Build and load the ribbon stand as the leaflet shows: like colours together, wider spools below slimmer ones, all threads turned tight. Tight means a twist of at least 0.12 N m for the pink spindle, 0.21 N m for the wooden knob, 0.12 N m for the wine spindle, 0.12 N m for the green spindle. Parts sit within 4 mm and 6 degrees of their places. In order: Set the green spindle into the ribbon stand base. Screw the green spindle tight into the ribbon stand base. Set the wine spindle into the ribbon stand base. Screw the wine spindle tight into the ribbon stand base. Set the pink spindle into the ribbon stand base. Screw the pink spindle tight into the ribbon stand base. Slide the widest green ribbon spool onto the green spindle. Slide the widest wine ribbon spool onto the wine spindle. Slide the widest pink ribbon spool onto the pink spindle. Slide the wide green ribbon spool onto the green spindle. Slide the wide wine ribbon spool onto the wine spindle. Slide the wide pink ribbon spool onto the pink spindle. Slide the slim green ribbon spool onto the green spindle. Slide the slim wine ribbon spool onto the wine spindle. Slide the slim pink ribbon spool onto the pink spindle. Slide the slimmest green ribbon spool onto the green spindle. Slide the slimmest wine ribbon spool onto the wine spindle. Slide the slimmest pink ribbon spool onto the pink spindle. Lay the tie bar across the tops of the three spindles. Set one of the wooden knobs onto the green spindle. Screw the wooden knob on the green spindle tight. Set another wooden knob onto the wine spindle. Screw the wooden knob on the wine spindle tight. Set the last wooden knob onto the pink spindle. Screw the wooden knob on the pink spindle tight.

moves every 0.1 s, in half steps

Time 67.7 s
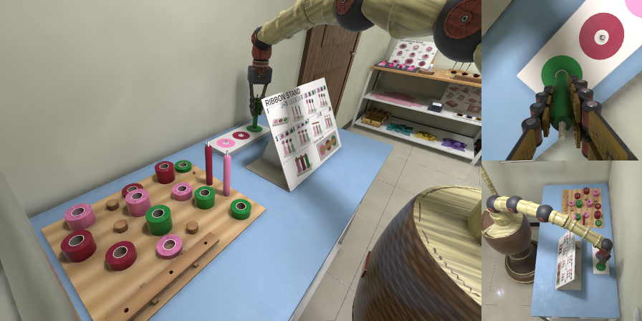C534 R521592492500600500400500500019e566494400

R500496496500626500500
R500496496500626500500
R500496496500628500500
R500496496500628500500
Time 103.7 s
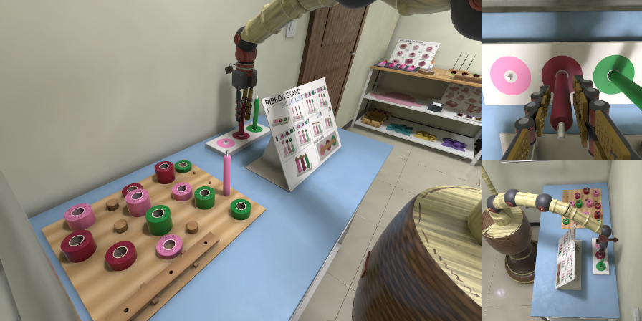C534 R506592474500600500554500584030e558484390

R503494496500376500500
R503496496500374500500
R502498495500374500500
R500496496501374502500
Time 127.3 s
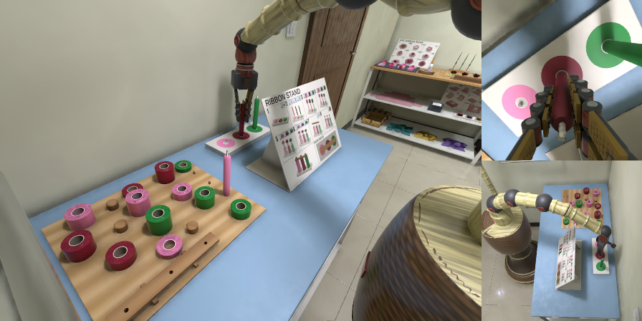C534 R506593474500600500595500531019e558484390

R501494497500500500490
hold
hold
hold
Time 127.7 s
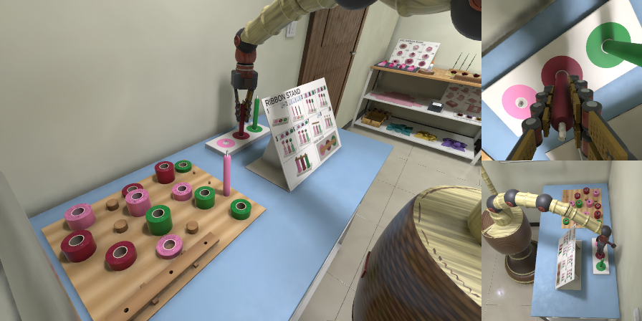C534 R506593474500600500595500531019e558484390

hold
R501492497
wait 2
R501492497500550500500
R501492497500598500500
R501492497502624499500
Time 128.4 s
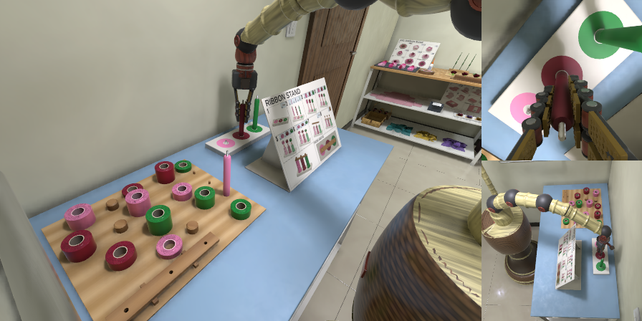C534 R506593474500600500600500498019e558484390

R501492497502626499500
R501492497500626500500
R501492497500626500500
R501492497500626500500
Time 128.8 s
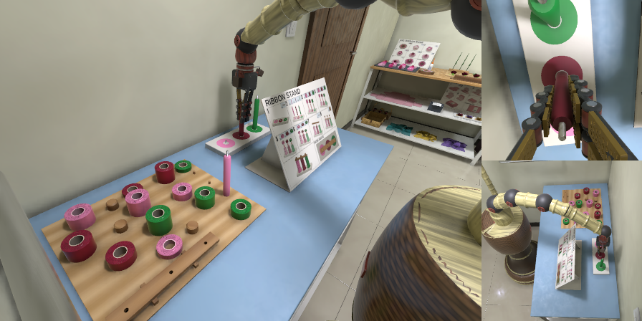C534 R506593474500600500562500421019e558484390

R501492497500628500500
R501492497500628500500
R501492497500626500500
R501492497500626500500
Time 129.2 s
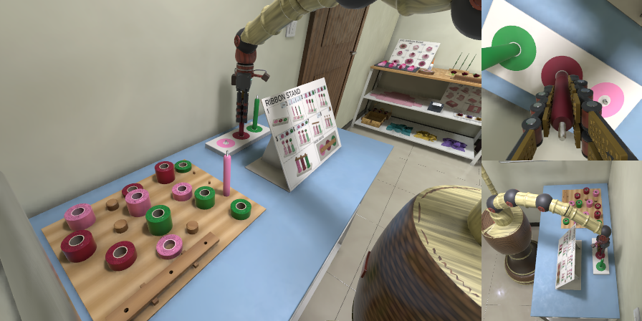C534 R506593474500600500477500403019e558484390

R501492497500626500500
R501492497500626500500
R501492497500626500500
R501492497500628500500
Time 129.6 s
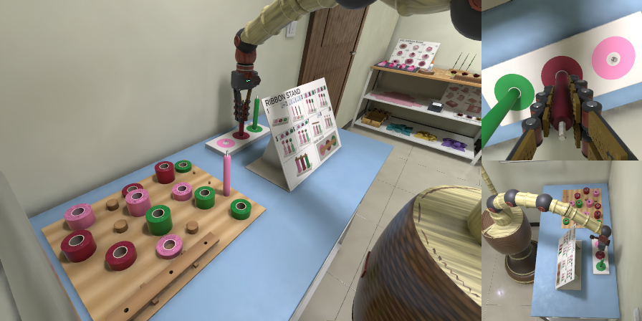C534 R506593474500600500410500456019e558484390

R501492497500630500500
R501492497500630500500
R501492497502628499500
R501494497502628499500
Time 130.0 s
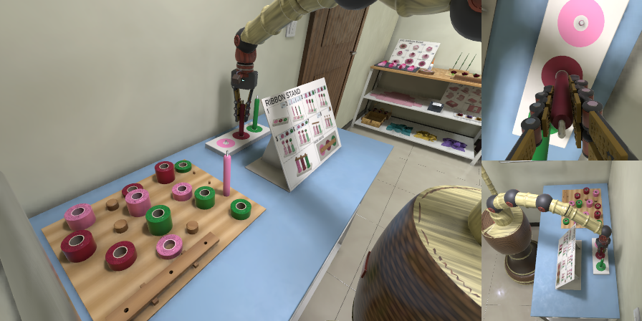C534 R506592474500600500410500543019e558484390

R500494496502628499500
R501494497500628500500
R501494497500628500500
R501496497502628499500
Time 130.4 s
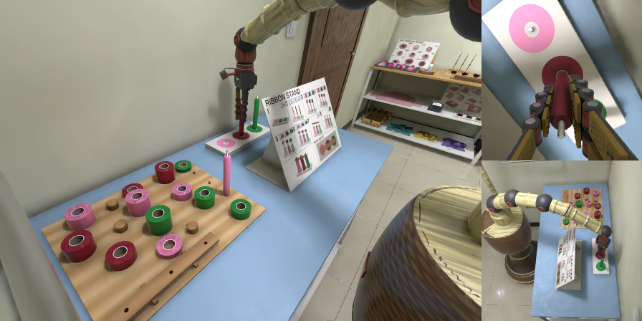C534 R506592474500600499477501597020e558485391

R501496497502628499500
R501496497502628499500
R501496497500620500500
R501496497501578502500
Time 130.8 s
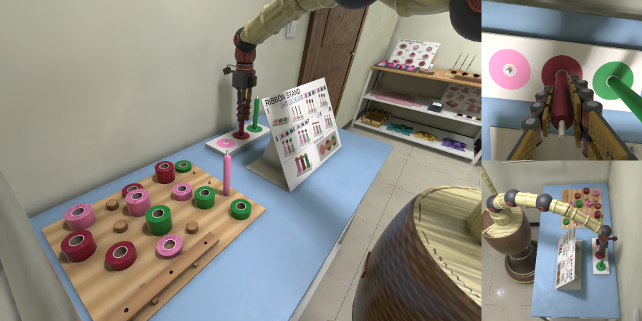C534 R506592474500600499560500580019e558484390

R501496497501534502500
Re496526505
hold
R503496496
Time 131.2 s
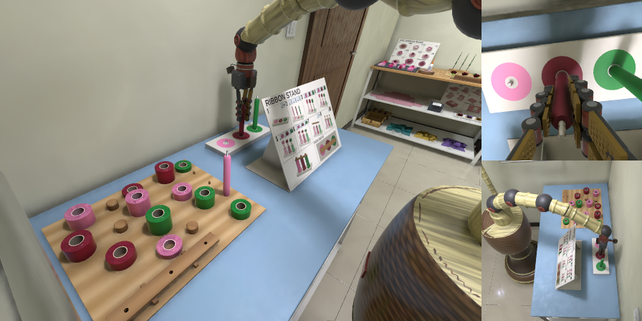C534 R505592474500600500571500571019e558485390

hold
R503496496500502500517
hold
hold
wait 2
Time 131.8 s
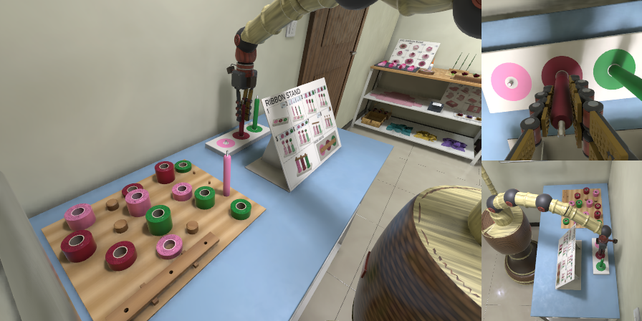C534 R506592474500600500571500570024e558484390

hold
hold
hold
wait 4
R501498497
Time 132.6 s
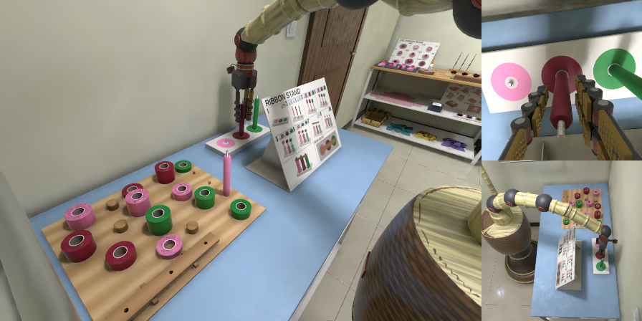C534 R506592474500600500571500570036e558484390

hold
hold
hold
R502476495
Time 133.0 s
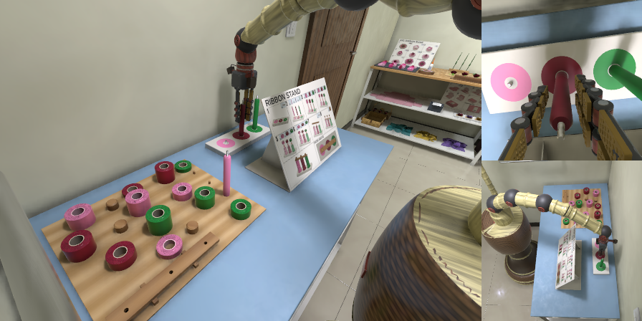C534 R506592474500600500571500570036e558485390

R502452495500500500503
R501418497
R501398493500496500500
R497394479500484500500
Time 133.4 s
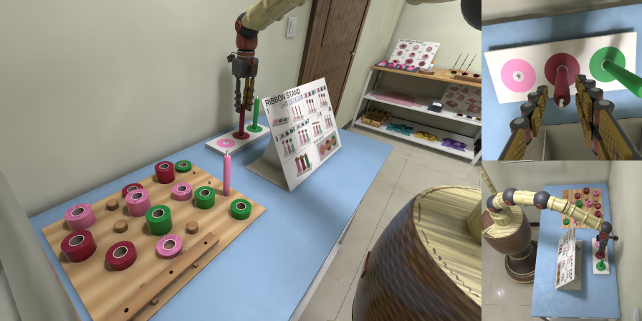C534 R506579474499600500571500571039e559477388

R496408459499468498500
R494432435499442498500
R492452418500418500500
R490472412500406500500
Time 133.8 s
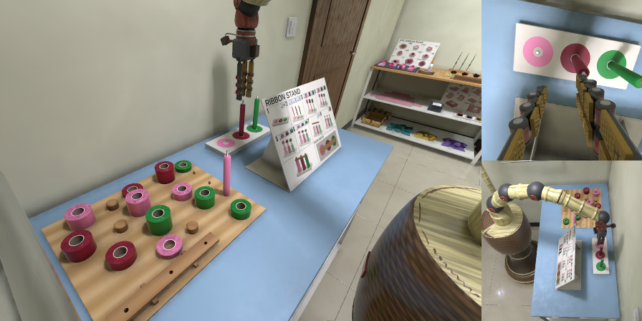C534 R504565462500600500539500592039e561463379

R490482414500402500500
R492492418499402498500
R492496418497402499500
R492498418497402499500
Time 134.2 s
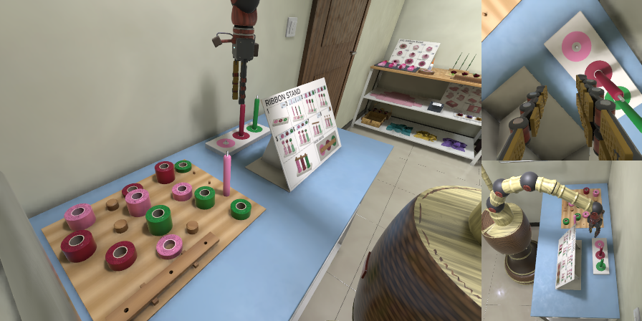C534 R502563446500600501471499596039e562453368

R492502418497400499500
R492504418500400500500
R492504418500402500500
R492504418500402500500
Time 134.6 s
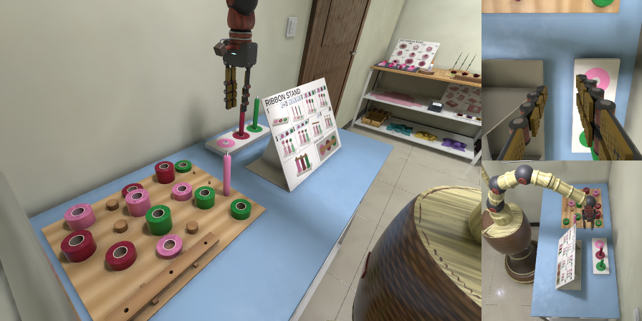C534 R500564429500600501416499554039e562446359

R492506418497402499500
R494506419497400499500
R493506420498400501500
R493506420498402501500
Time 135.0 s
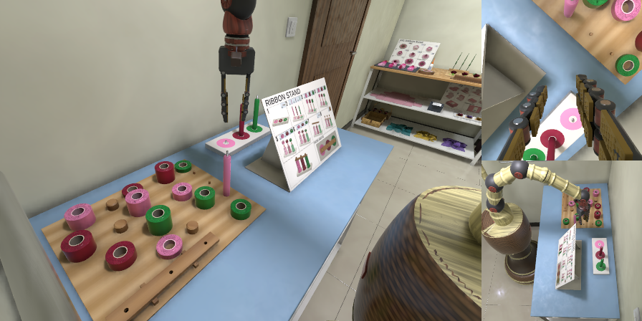C534 R498566413500600501401500487039e563442350

R493506417499404498500
R491506414500408500500
R492506411498416501500
R493506417498440501500
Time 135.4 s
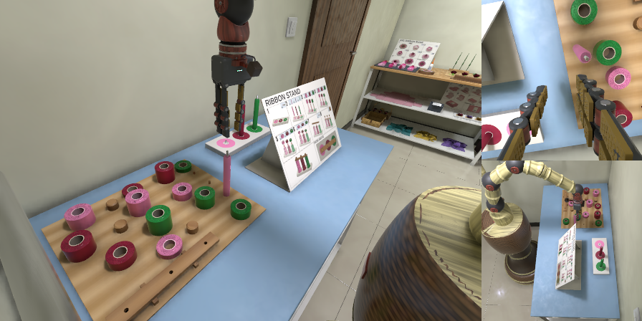C534 R496568395500600501429500429039e563438342

R495504432497464499500
R496502455498484501500
R500502470498494501500
hold
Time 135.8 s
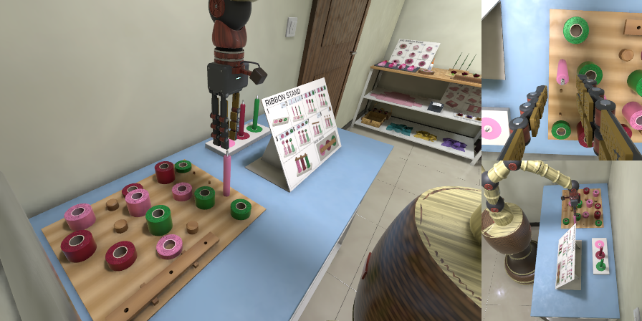C534 R494570385500600500442500418039e563437337

R503496496
hold
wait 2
R503498501
R504498503
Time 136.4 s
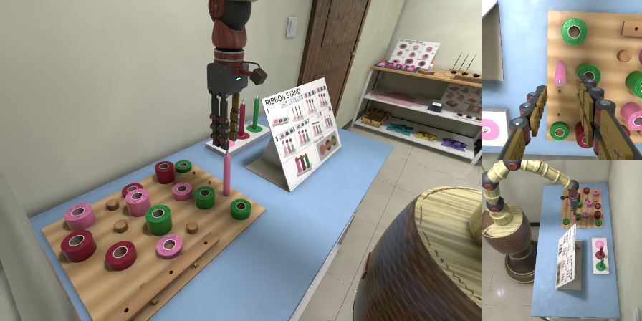C534 R494570384500600500442500418039e563436337

R505498504
hold
hold
hold
R503508501
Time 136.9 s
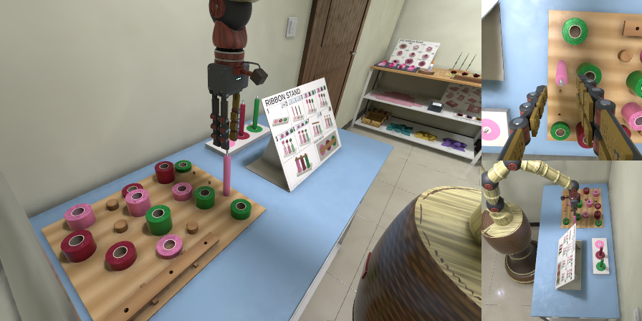C534 R495570385500600500442500418039e563437337

R503522501
R504548500
R503564501
R504578500
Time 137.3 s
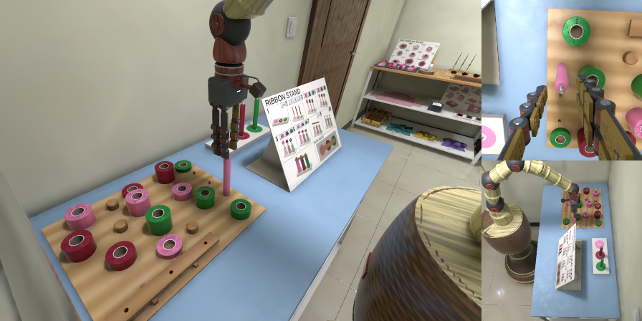C534 R495579385500600500442500418039e560441339

R503576501
R504566498
R504554498
R504536498
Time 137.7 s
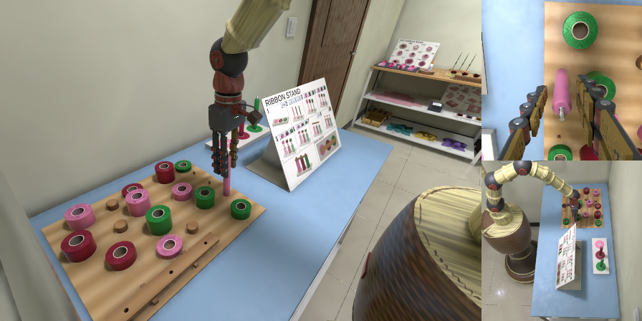C534 R494593385500600500442500418039e554448343

R504522500500500500472
R503510501
R503506501
hold
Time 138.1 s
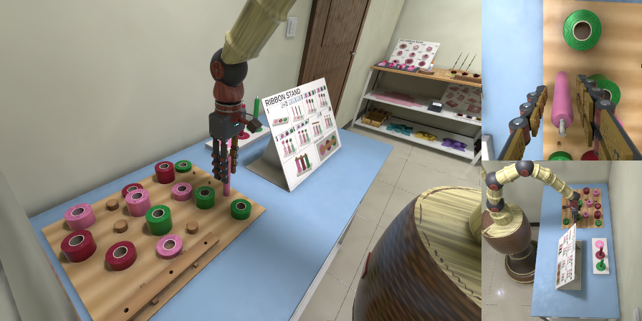C534 R495597385500600500442500418038e553450344

hold
hold
hold
hold
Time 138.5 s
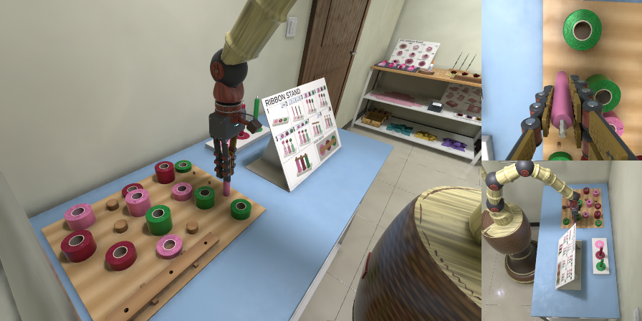C534 R495597385500600500442500418019e553450345

hold
R503478501500500500490
R502458504500496500500
R501432518500482500500
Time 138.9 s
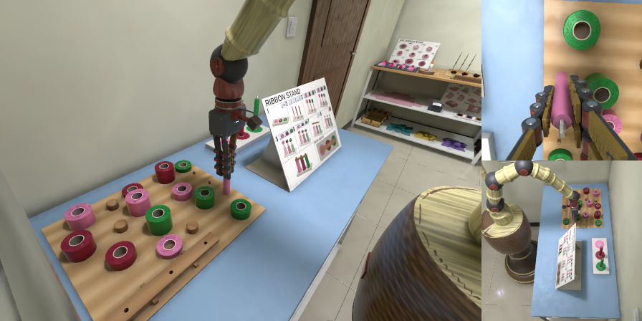C534 R495594385500600500443500418019e554448343

R500424537500462500500
R499434560500436500500
R497456574500416500500
R496478580500406500500
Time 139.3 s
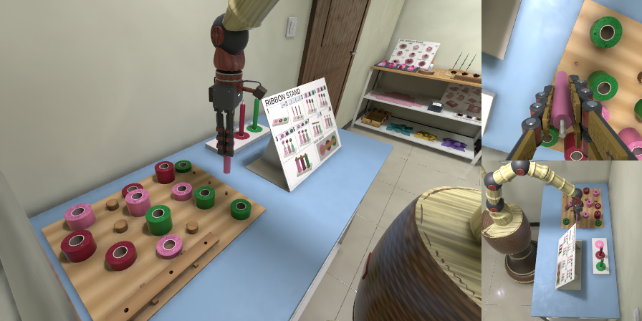C534 R494581395500600500480500402019e558445346

R496488580500404500500
R498494579501404502500
R498498579501404502500
R498502579503404501500
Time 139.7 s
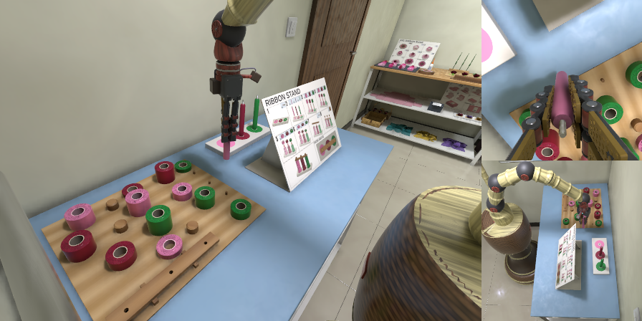C534 R493580412500600499546499411019e556450355

R498506579503402501500
R496506580501402502500
R498508579501404502500
R497508577501404502500
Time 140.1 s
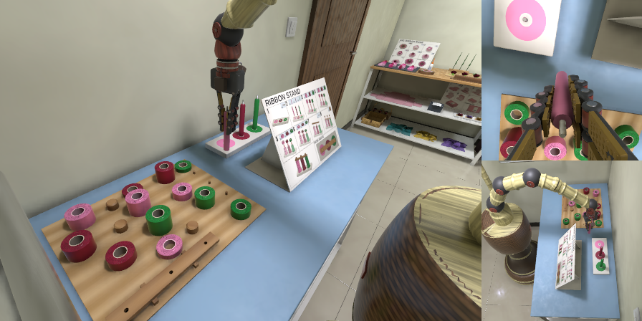C534 R492582428500600499592499461019e554458364

R497510577501404502500
R496508580501408502500
R497510582503416501500
R496508575503438501500
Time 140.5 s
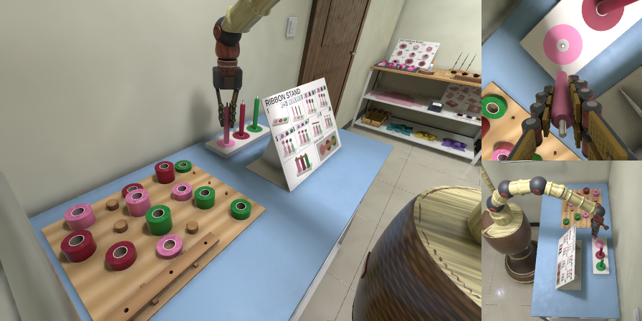C534 R491585445501600499597500524019e552468374

R498506563503462501500
R498502542501482502500
R499498523501492502500
R500498509
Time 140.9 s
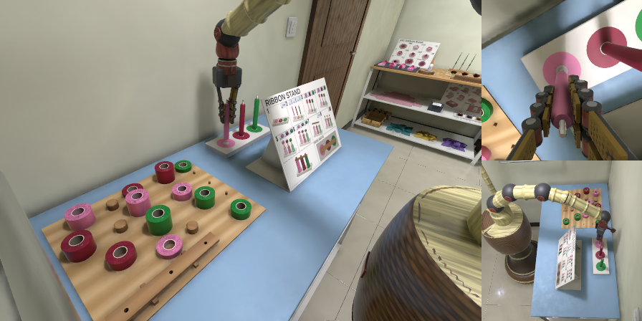C534 R491587455500600499591500542019e551475380

hold
hold
hold
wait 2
R501494493
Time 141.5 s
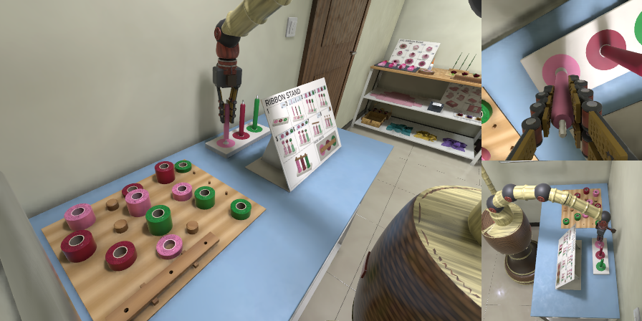C534 R490587456500600500591500542019e551476380

hold
hold
R501496497
hold
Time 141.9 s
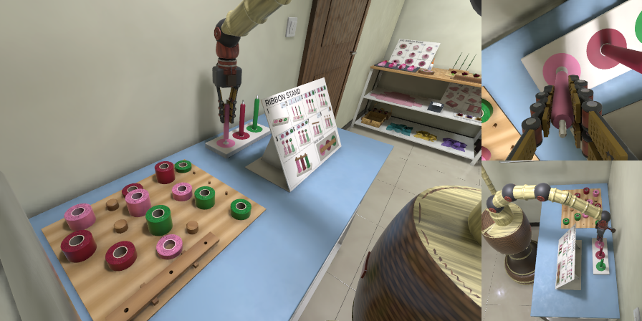C534 R490586455500600500591500542019e551475380

R501498497
R499506498
R499514498
R500516500
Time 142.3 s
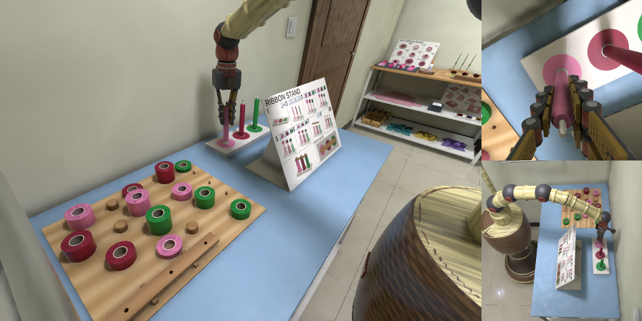C534 R490589456500600499591500542019e551477380

R502512499
R501508497
R501506497
hold
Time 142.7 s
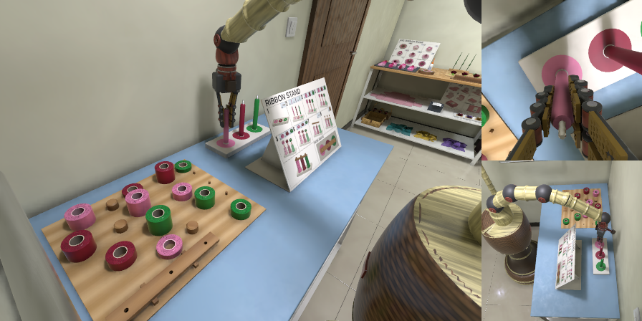C534 R490591456500600499591500542019e550478381

hold
R501500497503550501500
R501500497502600499500
R502500499502624499500
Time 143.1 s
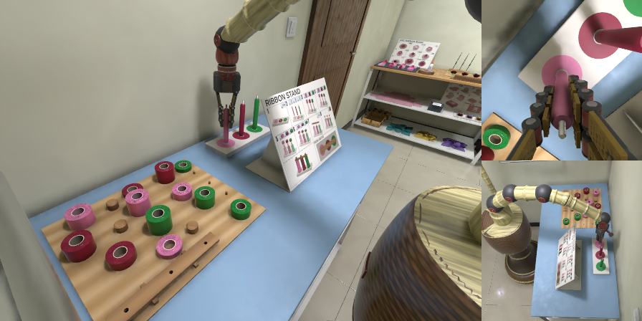C534 R490591456500600500600500499019e550478381

R502500499500626500500
R502500499500628500500
R501500497502628499500
R503500496502628499500
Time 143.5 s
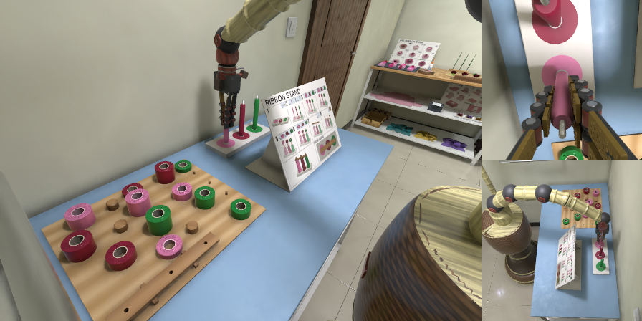C534 R490591456500600500562500422019e550478381

R503500496500628500500
R503500496500628500500
R503500496500628500500
R500500496500628500500
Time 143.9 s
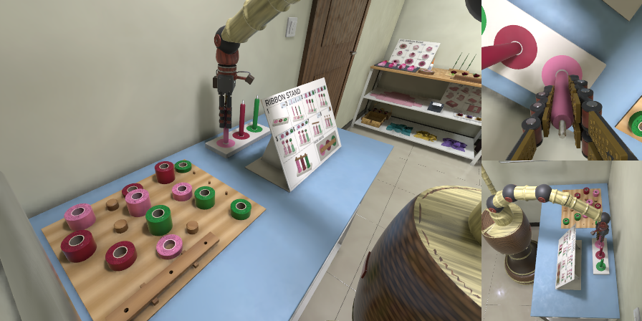C534 R490591456500600500478500402019e550478381

R500500496500628500500
R500500496500628500500
R500500496500628500500
R500500496500628500500
